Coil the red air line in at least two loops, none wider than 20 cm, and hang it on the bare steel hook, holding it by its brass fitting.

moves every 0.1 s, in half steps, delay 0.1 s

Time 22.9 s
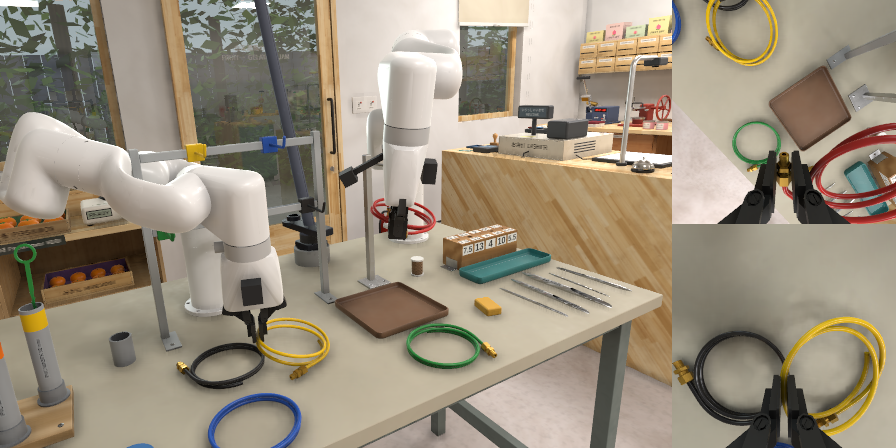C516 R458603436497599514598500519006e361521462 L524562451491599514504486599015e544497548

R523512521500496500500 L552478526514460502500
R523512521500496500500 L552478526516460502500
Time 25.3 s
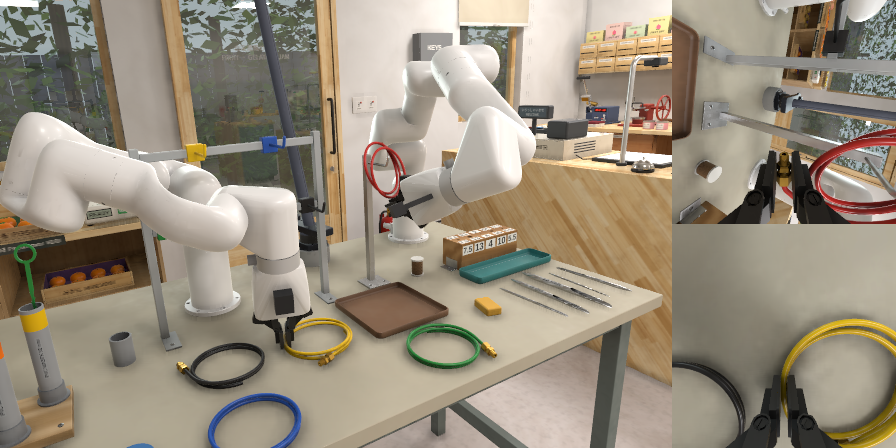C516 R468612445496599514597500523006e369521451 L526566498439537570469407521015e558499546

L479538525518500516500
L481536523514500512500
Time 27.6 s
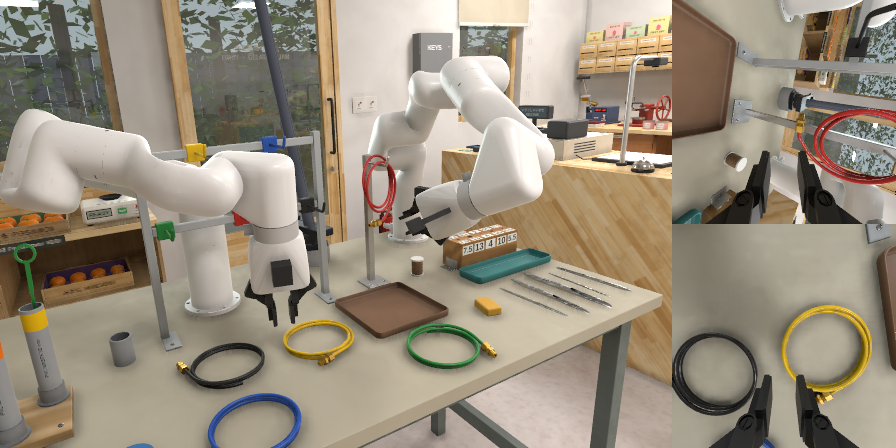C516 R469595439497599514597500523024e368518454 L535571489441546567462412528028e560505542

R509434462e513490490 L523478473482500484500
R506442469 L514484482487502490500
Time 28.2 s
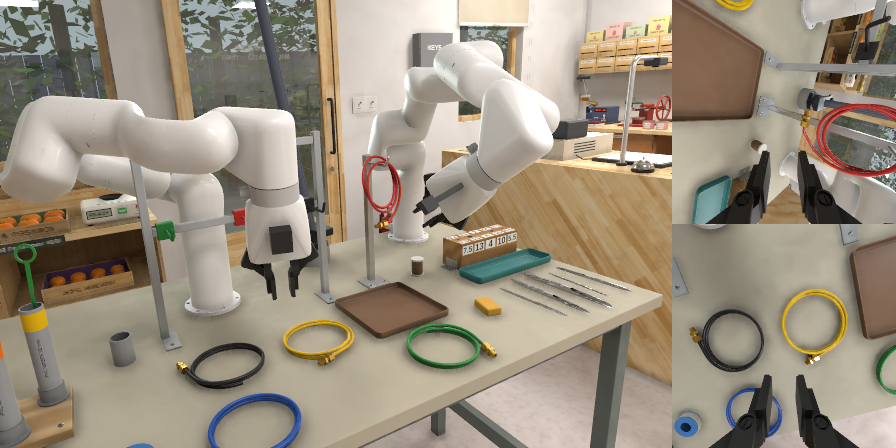C516 R471579431497599515597500523024e371515452 L541565483448562559453422540028e558502544

hold
hold
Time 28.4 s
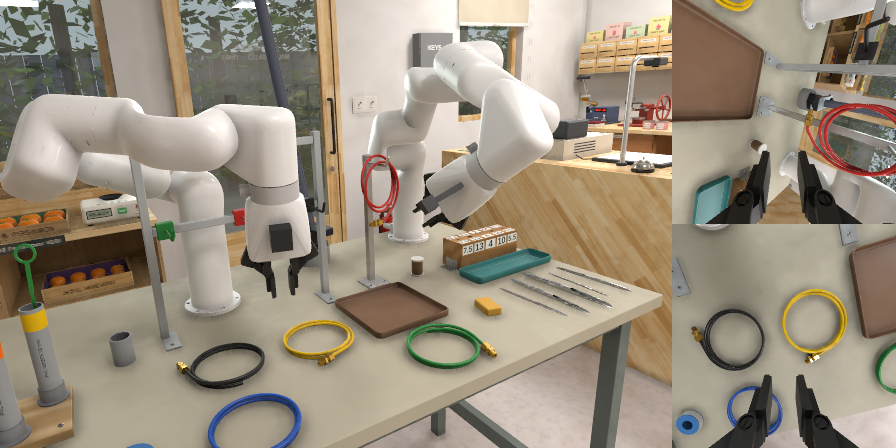C516 R471579431497599515597500523024e372515452 L541565483448562559453422540028e558502544

hold
hold
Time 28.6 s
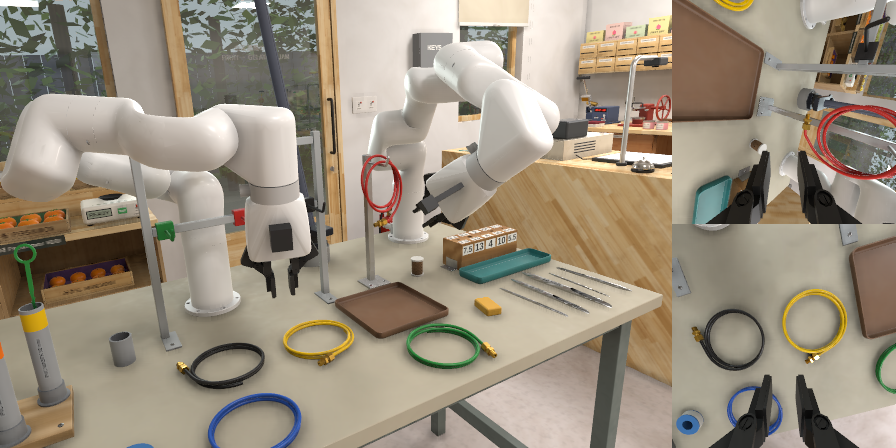C516 R471579431496599515597500523024e372515452 L541565483448562559453421540028e558502544

hold
hold
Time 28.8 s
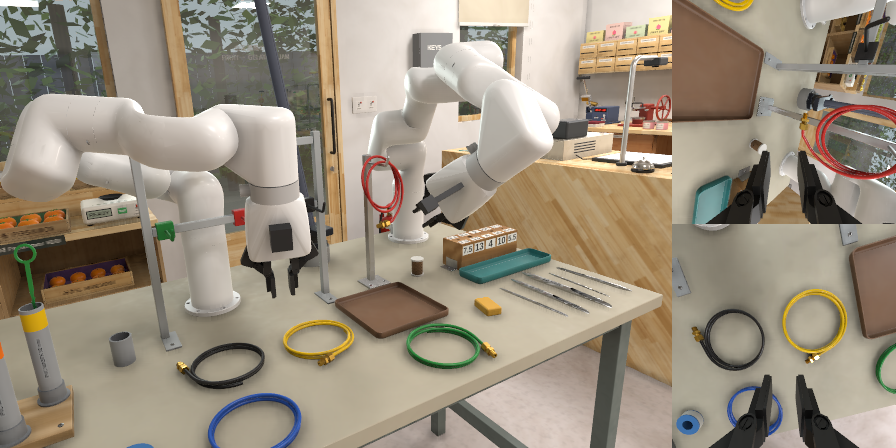C516 R471579431496599515597500523024e372515452 L541565483448562559453421540028e558502544

hold
hold
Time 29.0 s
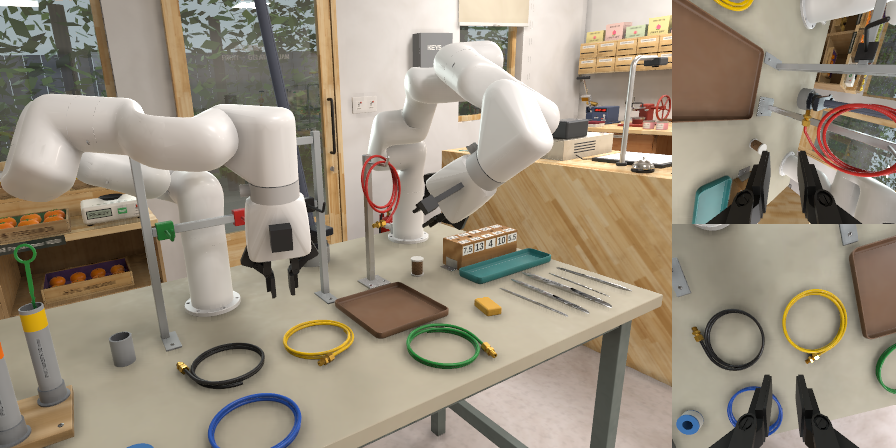C516 R471579431496599515597500523024e372515452 L541565483448561559453421540028e558502544

hold
hold
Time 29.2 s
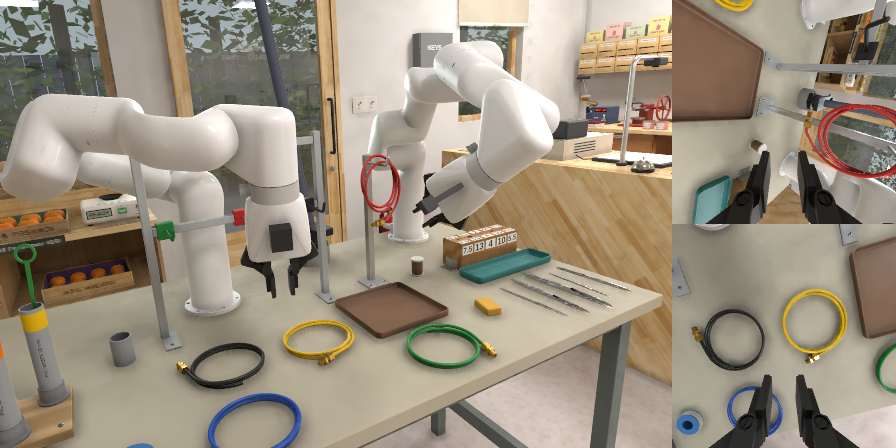C516 R471579431496599515597500523024e372515452 L541565483448561559453421540028e558502544

hold
hold
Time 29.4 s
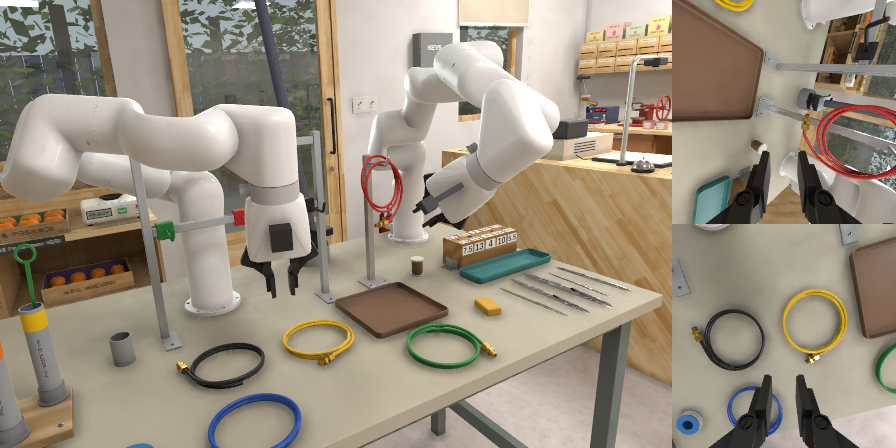C516 R471579431496599515597500523024e372515452 L541565483448561559453421540028e558502544

hold
hold
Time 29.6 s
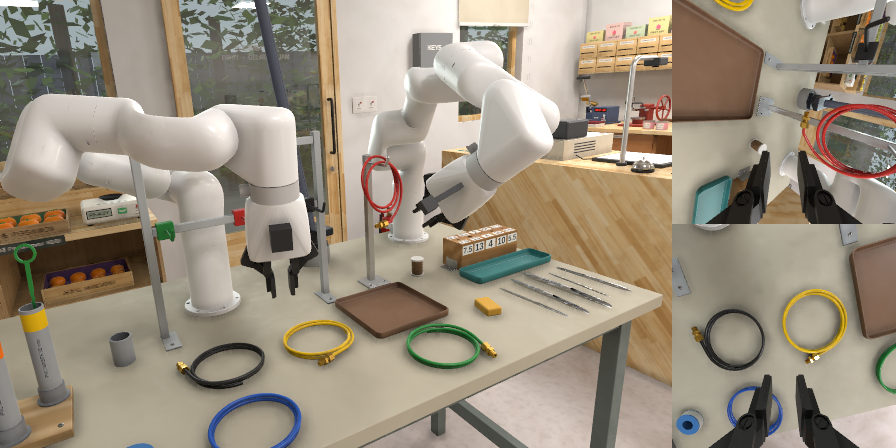C516 R471579431496599515597500523024e372515452 L541565483448561559453421540028e558502544

hold
hold
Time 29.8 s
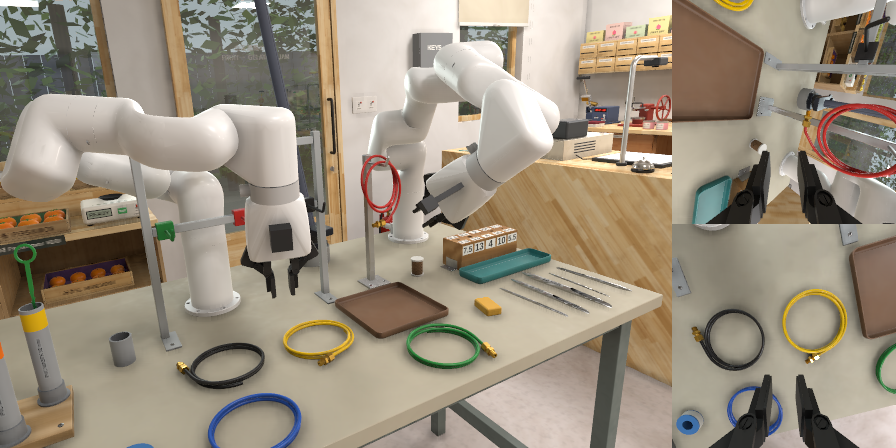C516 R471579431496599515597500523024e372515452 L541565483448561559453421540028e558502544

hold
hold
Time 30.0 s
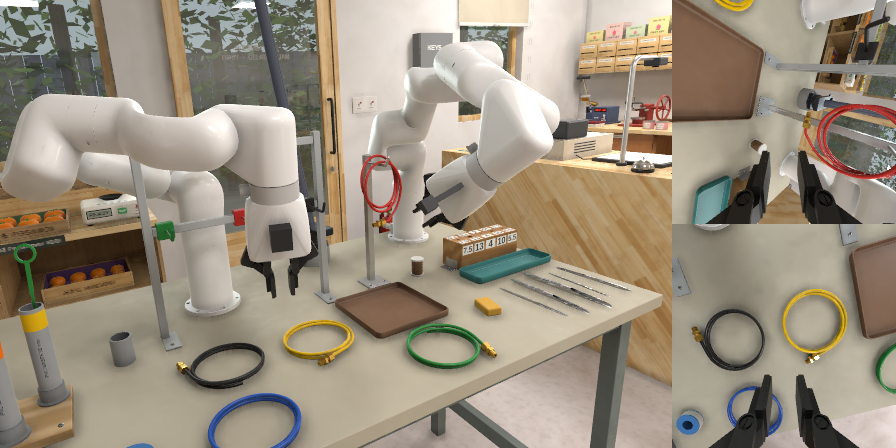C516 R471579431496599515597500523024e372515452 L541565483448561559453421540028e558502544

hold
hold
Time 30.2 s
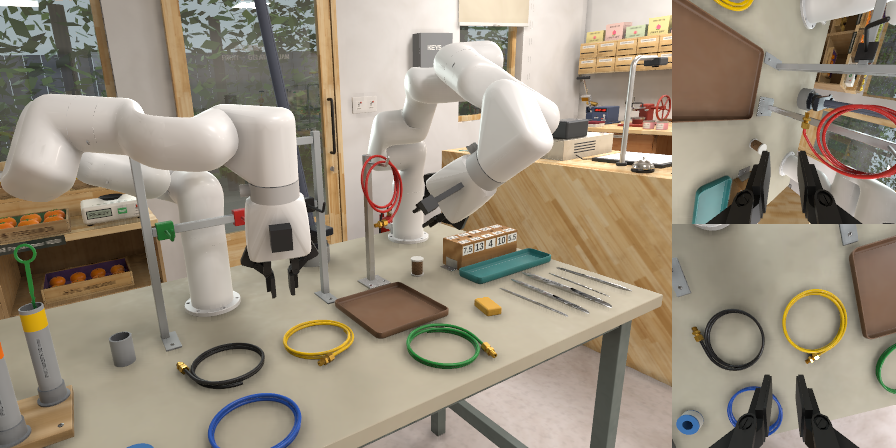C516 R471579431496599515597500523024e372515452 L541565483448561559453421540028e558502544

hold
hold
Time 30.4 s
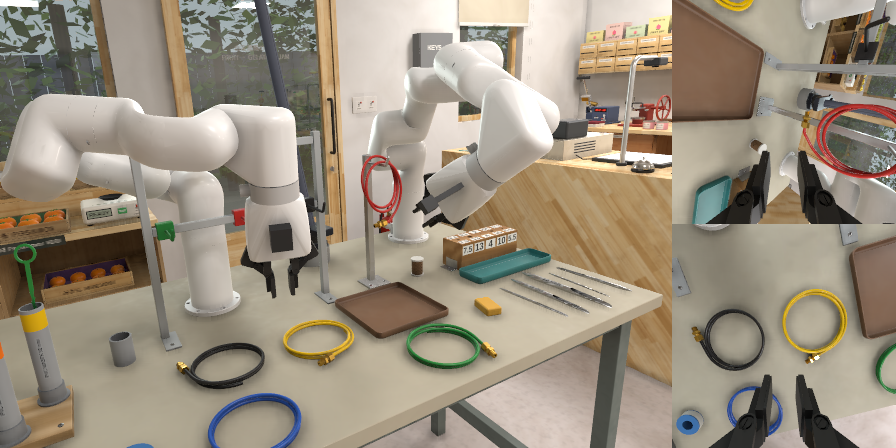C516 R471579431496599515597500523024e372515452 L541565483448561559453421540028e558502544

hold
hold
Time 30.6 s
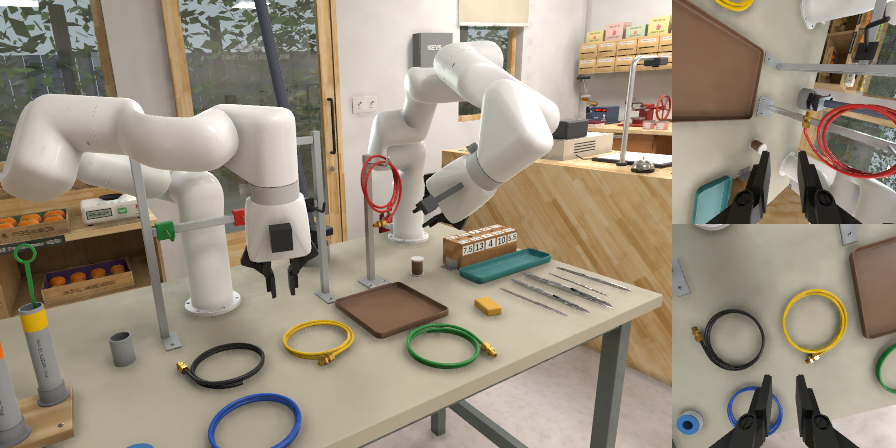C516 R471579431496599515597500523024e372515452 L541565483448561559453421540028e558502544

hold
hold
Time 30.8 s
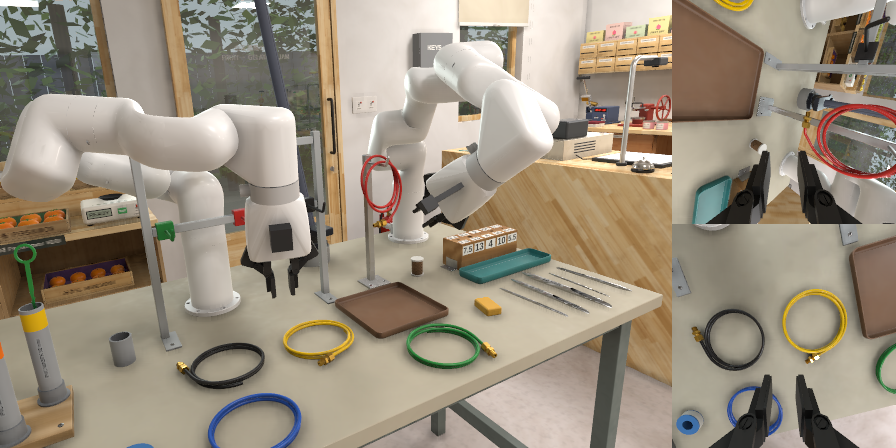C516 R471579431496599515597500523024e372515452 L541565483448561559453421540028e558502544

hold
hold
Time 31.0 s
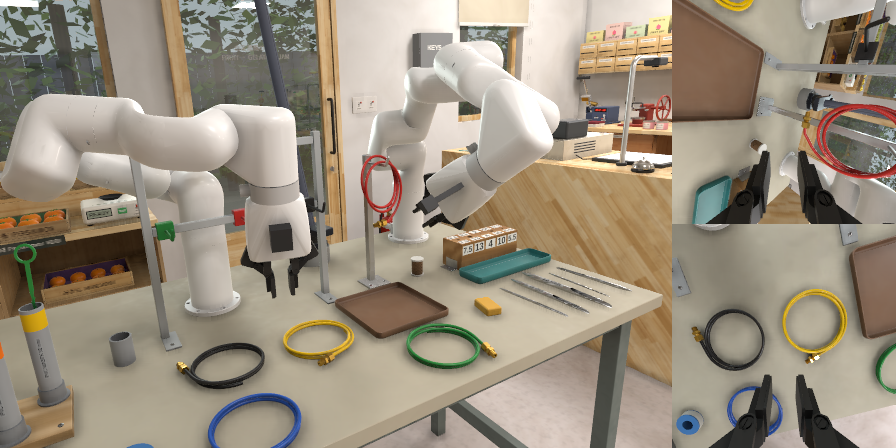C516 R471579431496599515597500523024e372515452 L541565483448561559453421540028e558502544

hold
hold
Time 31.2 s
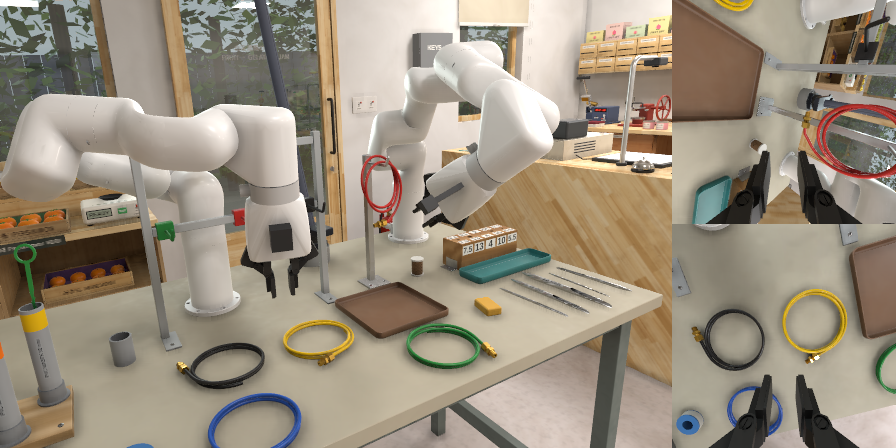C516 R471579431496599515597500523024e372515452 L541565483448561559453421540028e558502544

hold
hold
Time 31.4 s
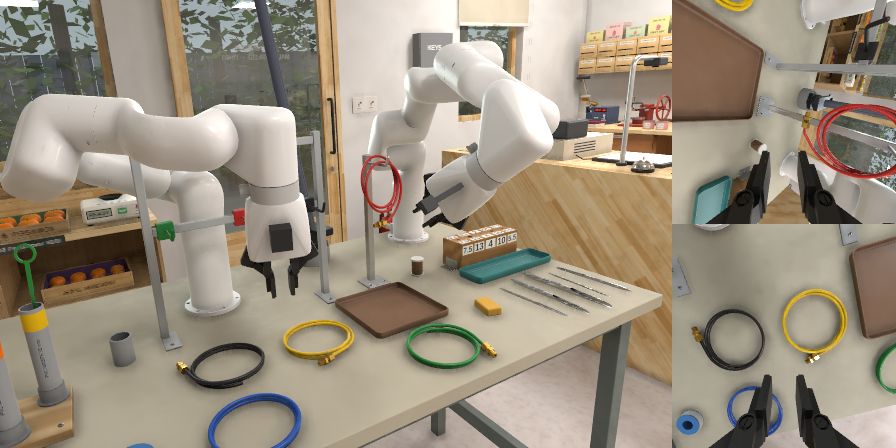C516 R471579431496599515597500523024e372515452 L541565483448561559453421540028e558502544

hold
hold
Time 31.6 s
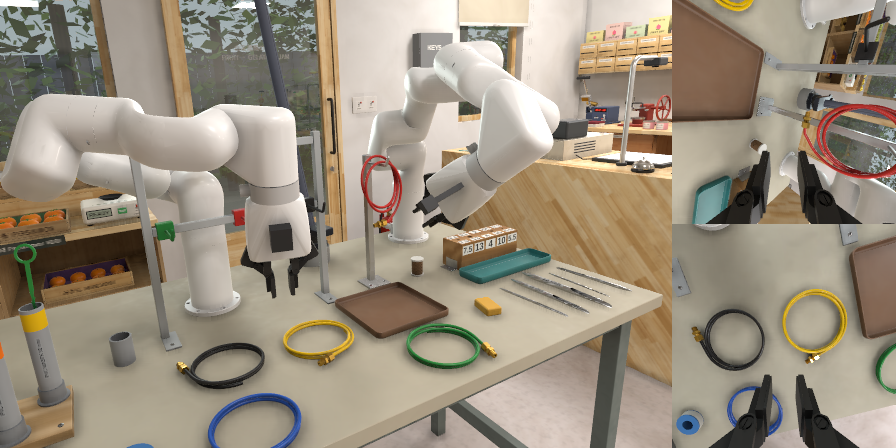C516 R471579431496599515597500523024e372515452 L541565483448561559453421540028e558502544

done
